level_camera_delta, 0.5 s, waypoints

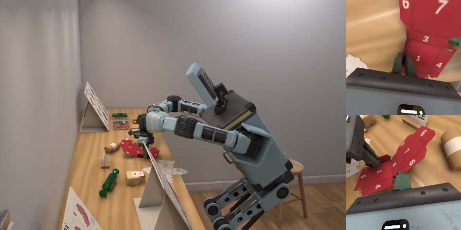R -180 762 1931, -28 61 -74, -93 0 36, 0. L -126 771 1841, 1 100 1, 27 -1 96, 10. Base. Camera 789, 1 28 96, 100 -3 0

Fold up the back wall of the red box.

R500500500 L500505500500500500499 B500500500
